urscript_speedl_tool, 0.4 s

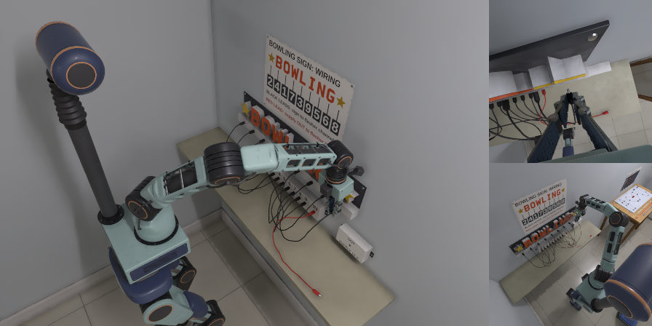R 312 969 802, 14 98 10, 56 0 -83, 13. Base. Camera 1205, 0 68 73, 100 -1 0

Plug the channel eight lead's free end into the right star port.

speedl(in_tool([0.035, 0.001, 0.008, 0.00, 0.00, 0.00]), a=5)
rq_move(254)
set_base([0.000, 0.000, 0.000])
